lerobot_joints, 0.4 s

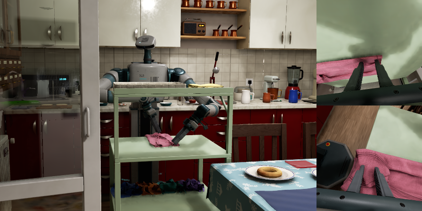R joints 74 32 -90 120 -101 65 -12, 467 2 846, -7 42 -91, 99 15 -1, 30. L joints 55 27 -55 73 92 -70 121, 709 60 822, 3 -70 -72, 100 2 2, 34. Torso joints 685. Base. Camera 2793 -467 1301, -97 20 -12, 20 98 1
{"right_j1.pos": 73.9, "right_j2.pos": 32.2, "right_j3.pos": -89.8, "right_j4.pos": 119.8, "right_j5.pos": -100.8, "right_j6.pos": 65.0, "right_j7.pos": -11.9, "right_grip.pos": 24, "left_j1.pos": 55.5, "left_j2.pos": 26.7, "left_j3.pos": -54.6, "left_j4.pos": 72.9, "left_j5.pos": 91.9, "left_j6.pos": -70.1, "left_j7.pos": 120.5, "left_grip.pos": 27, "t1.pos": 684.6, "forward.pos": 0.0, "left.pos": 0.0, "turn_left.pos": 0.0}

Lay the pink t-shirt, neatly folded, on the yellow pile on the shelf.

{"right_j1.pos": 74.0, "right_j2.pos": 35.8, "right_j3.pos": -86.9, "right_j4.pos": 109.1, "right_j5.pos": -92.3, "right_j6.pos": 61.6, "right_j7.pos": -25.4, "right_grip.pos": 24, "left_j1.pos": 55.5, "left_j2.pos": 26.7, "left_j3.pos": -54.8, "left_j4.pos": 72.7, "left_j5.pos": 91.7, "left_j6.pos": -70.3, "left_j7.pos": 120.6, "left_grip.pos": 27, "t1.pos": 683.6, "forward.pos": 0.0, "left.pos": 0.1, "turn_left.pos": 0.0}
